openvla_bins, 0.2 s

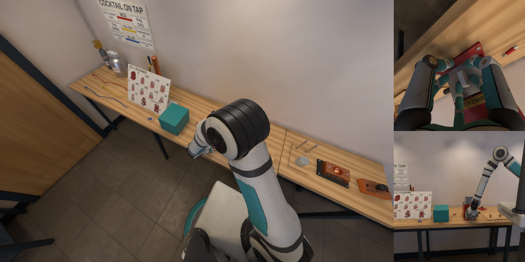R 67 90 891, 31 -1 95, 38 -91 -13, 46, tips 0 -31 147, 30 -10 147, 19 25 147, -18 25 147, -30 -10 147. Base. Camera 839, 0 -55 -83

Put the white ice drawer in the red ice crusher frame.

131 124 131 128 128 128 76 128 128 128 128 128 128 128 128 128 128 128 128 128 128 128 128 128 128
